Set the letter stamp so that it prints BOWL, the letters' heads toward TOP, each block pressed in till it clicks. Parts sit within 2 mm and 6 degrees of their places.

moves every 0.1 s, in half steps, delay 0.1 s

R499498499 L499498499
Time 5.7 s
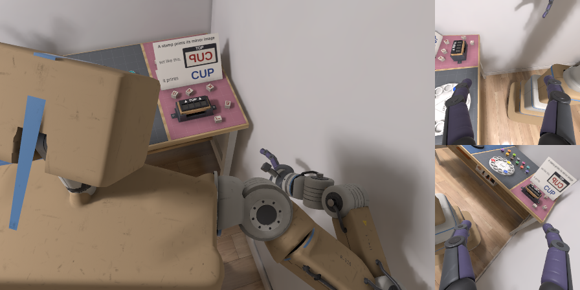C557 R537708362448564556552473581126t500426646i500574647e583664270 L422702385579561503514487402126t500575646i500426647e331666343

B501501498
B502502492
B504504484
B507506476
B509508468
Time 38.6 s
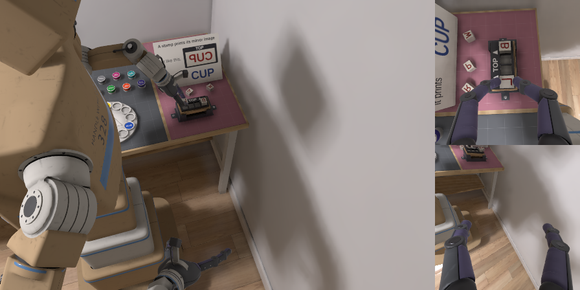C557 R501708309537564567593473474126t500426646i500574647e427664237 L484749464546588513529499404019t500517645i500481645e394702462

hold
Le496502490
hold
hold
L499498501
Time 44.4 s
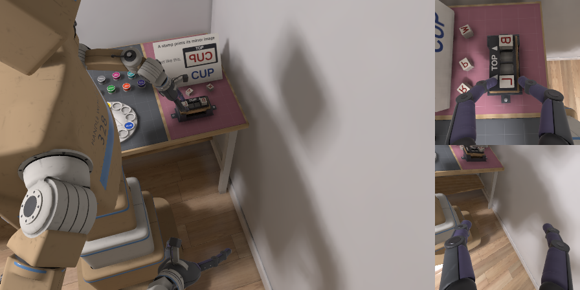C557 R501708309537564567593473474126t500426646i500574647e427664237 L484754464546588514530500405037t500527646i500474646e392700464

L481458493e499524428
L462458488e493530385
L432470481e467516392
L408482478e427494437
L411494494501496499500e383466514
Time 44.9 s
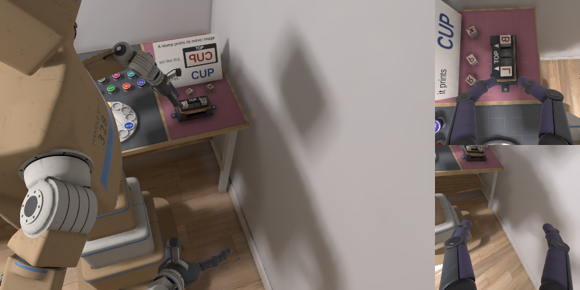C557 R501708309537565567593473474126t500426646i500574647e427664237 L476745461547587514530499405037t500527646i500473647e389705443

L424502512500492494500e373450529
L426506526502490490500e384444497
L428504549505484487500
L430506572508480485500
L434508585511478482500
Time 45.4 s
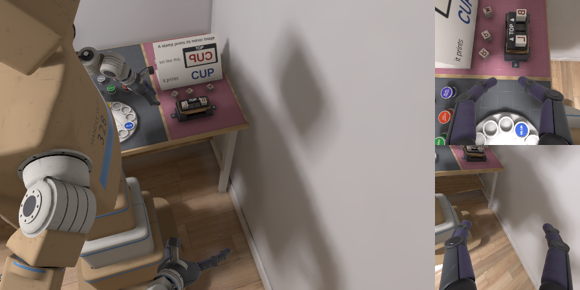C557 R500708309537564567593473474126t500426646i500574647e427664237 L455746465550584519538499407037t500527646i500473647e359693443

L440510589511476482500
L446512592512474484500
L450512591512476484500
L453512594514476482500
L459512594515476484500
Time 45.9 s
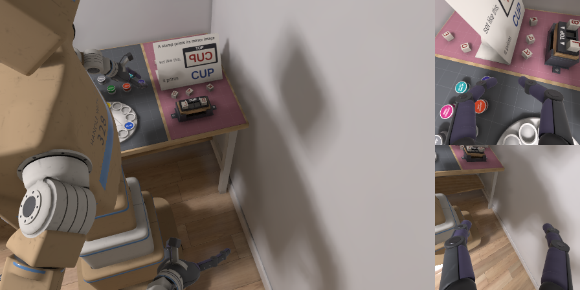C557 R500708309537564567593473474126t500426646i500574647e427664237 L439748490557573539557499418037t500527646i500473647e349684438

L463512596513474485500
L468512596513474485500e519520509
L477512599515474487500
L488510594515478489500
L505508580513482491500
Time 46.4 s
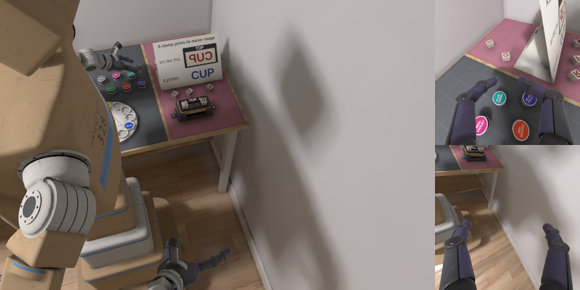C557 R500708309537564567593473474126t500426646i500574647e427664237 L429752517555558560574500433037t500527646i500473647e353688439

L525506564510486493500
L554504551504490496500
L574506540
L579516531500498500500
L570524523
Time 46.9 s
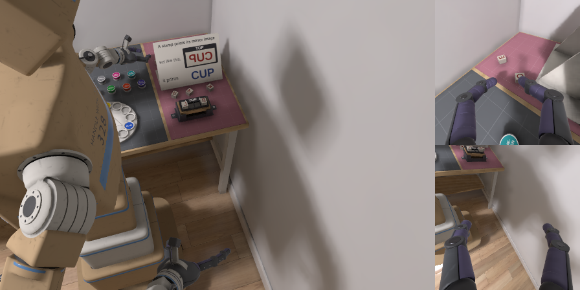C557 R500708309537564567593473474126t500426646i500574647e427664237 L439754534551550570581499441037t500527646i500473647e367698447

L542528513
L518526505
L506516500
hold
hold
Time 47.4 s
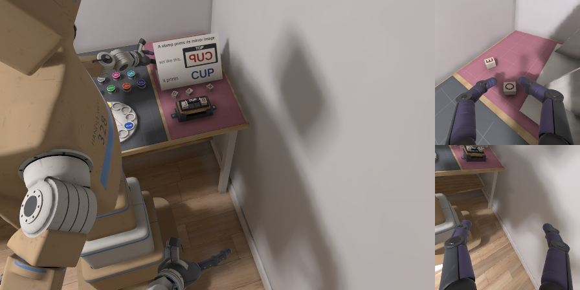C557 R500708309537565567593473474126t500426646i500574647e427664237 L450760537551550570581500442037t500527646i500473647e379702451

hold
hold
L500510500
L504520499501502501500
L503524500
L500520500500500500500
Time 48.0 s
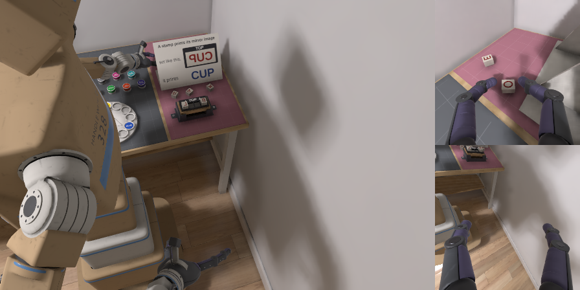C557 R500708309537564567593473474126t500426646i500574647e427664237 L450763537551550570581501441037t500527646i500473647e380702451

L499514499
L499508499t500496500i500505500
L499504501
L499502501t500496500i500505500
Lt500496500i500505500
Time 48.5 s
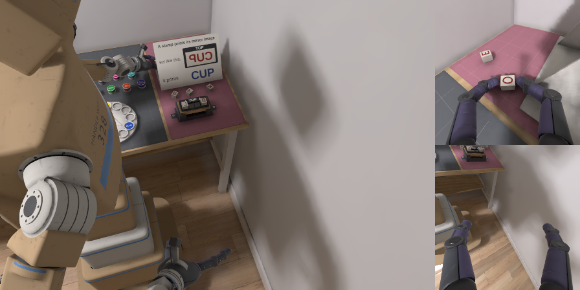C557 R500708309537564567593473474126t500426646i500574647e427664237 L450767537551550570581500441030t500524646i500477647e383703451

L500500500t500496500i500505500
Lt500496500i500505500
Lt500501500i500502499
Lt500489496i500518493
Lt500477490i500533483
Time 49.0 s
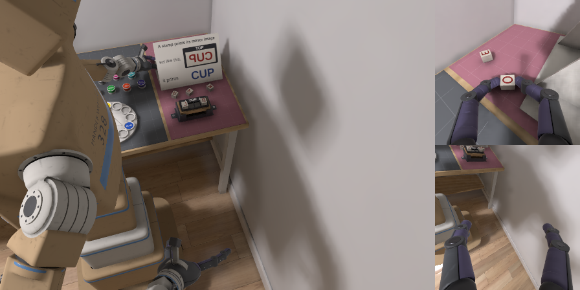C557 R500708309537564567593473474126t500426646i500574647e427664237 L450767537551550570581500441023t500521646i500481647e383703452

Lt500469484i500541474
L500500500
Li500542474
hold
hold
L492486500e481492503
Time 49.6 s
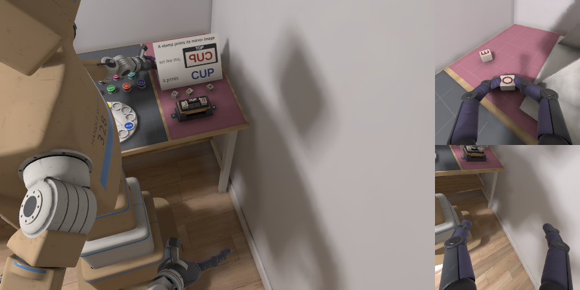C557 R500708309537564567593473474126t500426646i500574647e427664237 L450767537551550570581500441019t500518645i500483646e383703452

L483470499499502501500e464486502
L468460497494506503500
L454454488490508507500
L450454459485500511500
L457462431482488513500
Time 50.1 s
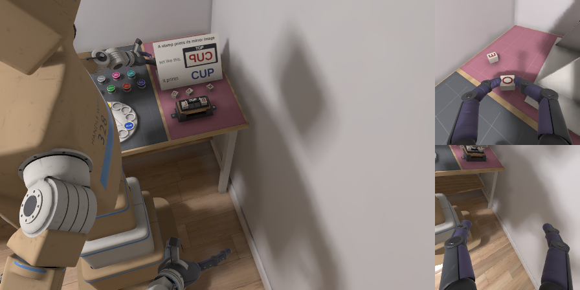C557 R500708309537564567593473474126t500426646i500574647e427664237 L444760536551555566579500438019t500518645i500483646e372698452

L470472414480478513500
L486480402480474513500
L502482398481480512500e514510426
L518480400484488509500e522510435
L537474404488502505500
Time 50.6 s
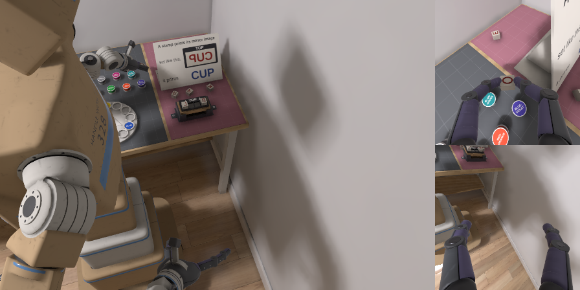C557 R500708309537564567593473474126t500426646i500574647e427664237 L437753512533571562588500452019t500518645i500483646e366697434

L555468415494516503500
L566464430500526500500
L570462440503534497500
L570462450504538496500
L569464459506538495500
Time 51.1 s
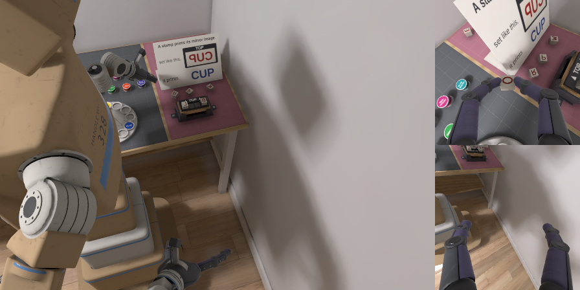C557 R500708309537564567593473474126t500426646i500574647e427664237 L452744490541574553579500438019t500518645i500483646e372699423

L567466464506538492500e491502543
L565468465506536492500e489502556
L568470465505538490500e497502565
L571474465505538490500e502502571
L573484464505538487500e511502571
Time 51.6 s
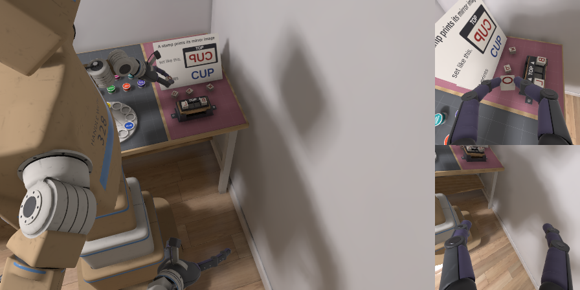C557 R500708309537564567593473474126t500426646i500574647e427664237 L471735479562568539553501415019t500518645i500483646e371700434

L575500464505534485500e521504556
L569536469504524483500e529510520
L559568476505514482500
L546572482504508483500
L532560490504504486500
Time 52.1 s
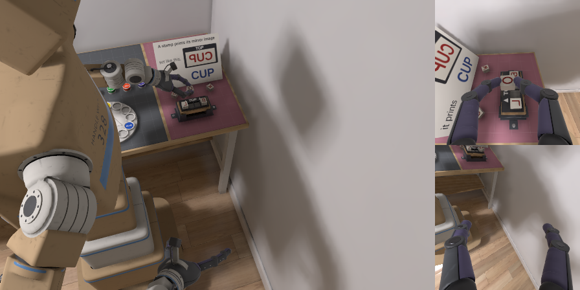C557 R500708309537564567593473474126t500426646i500574647e427664237 L491740469578557525530501404019t500518645i500483646e378703442

L516548494
L504534499500502497500
L500518500
L499506501
hold
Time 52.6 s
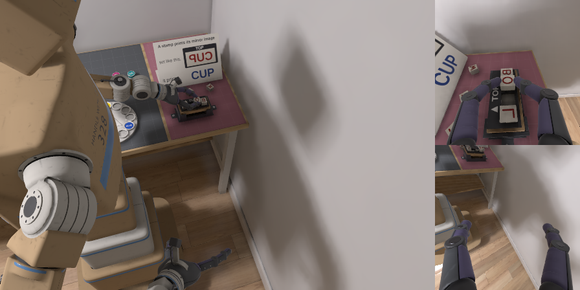C557 R501708309537564567593473474126t500426646i500574647e427664237 L496752467583551524527501404019t500518645i500483646e383704440

hold
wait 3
L498498504
hold
hold
hold
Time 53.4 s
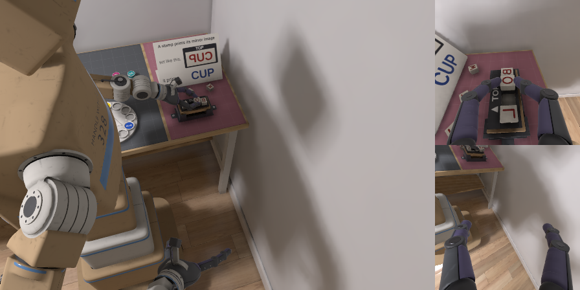C557 R500708309537564567593473474126t500426646i500574647e427664237 L496752468583551524527501404019t500518645i500483646e383704441

L500498503499498499500
L498498504499496499500
L498500504
L499504501
L499506501
L499504501
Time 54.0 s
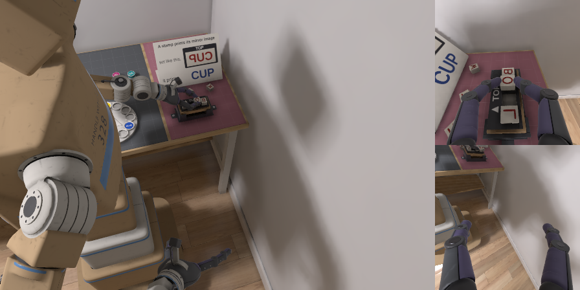C557 R500708309537564567593473474126t500426646i500574647e427664237 L496753468582551525529500404019t500518645i500483646e384704440

L499504501
L499504501
hold
hold
hold
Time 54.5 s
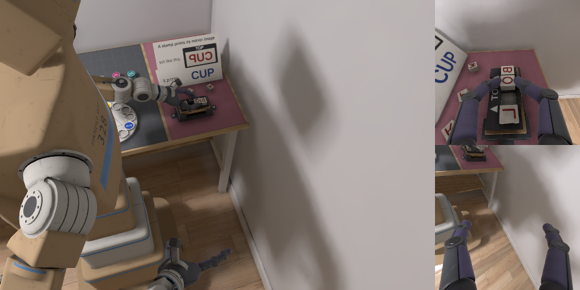C557 R501708309537564567593473474126t500426646i500574647e427664237 L496754468582551525529500404019t500518645i500483646e384704440

L499504501t500465479i500549464
L499508501t500463477i500550461
L499512501i500551461
L497518503500500500500
L496522501
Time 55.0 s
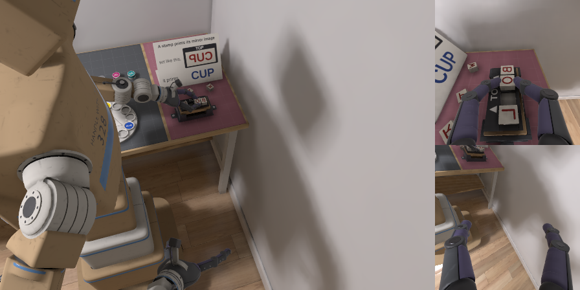C557 R500708309537564567593473474126t500426646i500574647e427664237 L496755468583549525529500404018t500517644i500483646e385705440

L496526501
L497530503
hold
L497518503
L497508503
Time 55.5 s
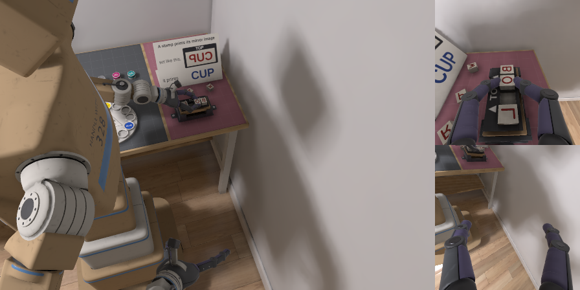C557 R500708309538564567593473474126t500426646i500574647e427664237 L496755468584549525529500404018t500517644i500482645e385705440

L497500503
L497492503
L497492503
hold
L497494500
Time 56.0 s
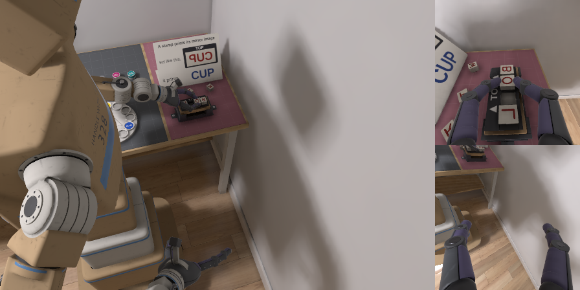C557 R501708309537564567593473474126t500426646i500574647e427664237 L496754468583551525529500404018t500517644i500482646e384705440

hold
hold
hold
L499500501
L499504501t500472485i500542474
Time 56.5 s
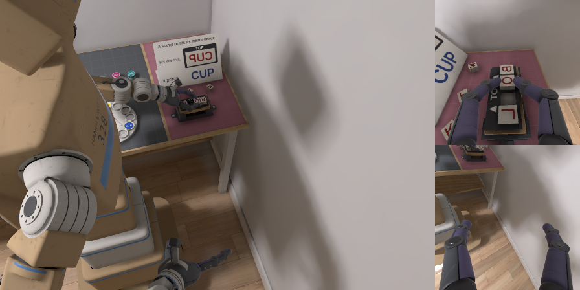C557 R501708309537564567593473474126t500426646i500574647e427664237 L496754468583551525529500404018t500517644i500482646e384704439

Lt500490496i500517494
Lt500501500i500499500
Lt500503500i500497500
Lt500504500i500496500
Lt500507500i500492500
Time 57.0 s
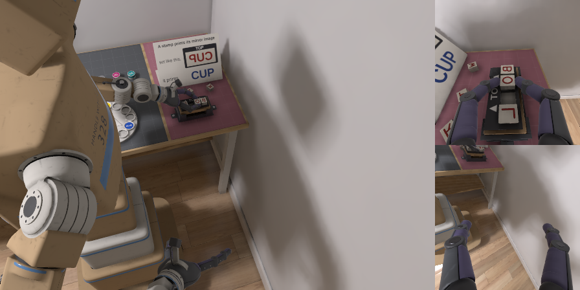C557 R500708309537564567593473474126t500426646i500574647e427664237 L496755468583550525529500404025t500521645i500480646e384705439

Lt500506501
Lt500503501i500496500
Lt500501501
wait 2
L499484501
L498466504
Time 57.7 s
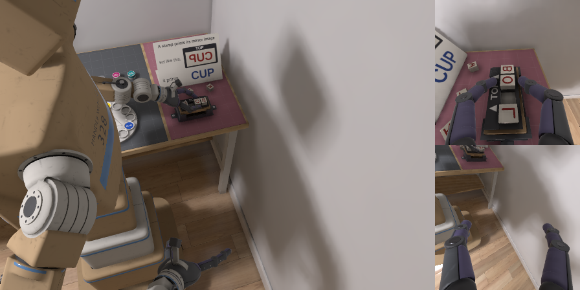C557 R500708309537564567593473474126t500426646i500574647e427664237 L496755468583551525529500404038t500527646i500473646e384705439

L505452517500494503500
L513448532498488507500
L524456554495480513500e545510511
L532472574491472517500e571512516
L536486584489468518500e588508517
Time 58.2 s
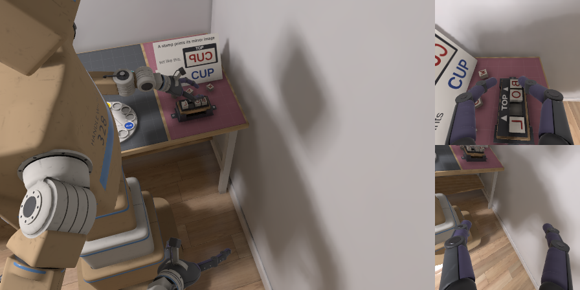C557 R500708309537564567593473474126t500426646i500574647e427664237 L500743477575557533540500408038t500527646i500473646e392706442

L536500581489468518500e595502519
L533518575491470517500
L525536564492474512500
L517550549494480508500
L510558532495488507500
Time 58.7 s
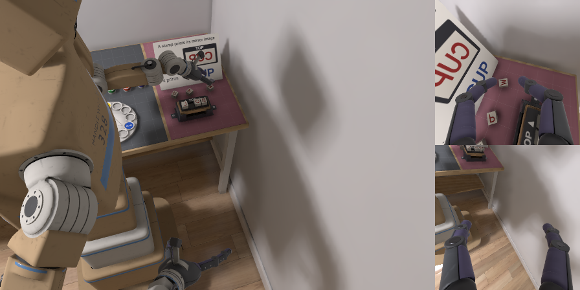C557 R501708309537565567593473474126t500426646i500574647e427664237 L508747496557569544561500421038t500527646i500473646e411706446

L503552516498494504500
L500538506
L499522501
hold
L497500500
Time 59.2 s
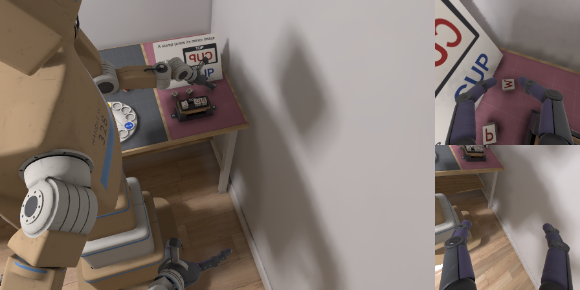C557 R501708309537564567593473474126t500426646i500574647e426664237 L510760500552572546566500425038t500527646i500473646e418704447

hold
hold
hold
L499510501500498500500
L499522501499496499500
L499522501
